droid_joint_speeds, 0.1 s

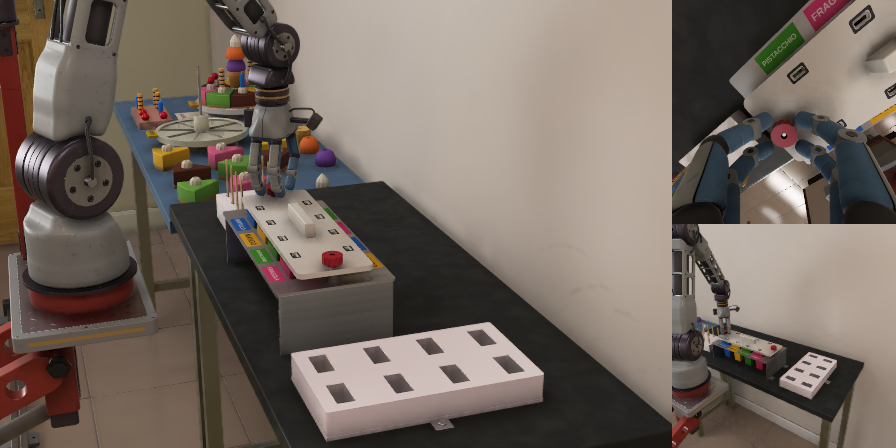R joints -23 10 130 0 39 151, 636 148 140, 0 0 -100, -62 -79 0, 25, tips 19 -20 147, 18 21 147, -18 21 147, -18 -20 146. Torso joints 413. Camera 223 -1509 698, 28 89 -35, 95 -31 -1

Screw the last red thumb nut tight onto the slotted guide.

[0.03, -0.01, 0.01, 0.06, -0.03, -2.04, 0.80, 0.000, 0.000, 0.000, 0.000, 0.000, 0.000, 0.000, 0.000, 0.000, 0.000, 0.000, 0.000, 0.000]
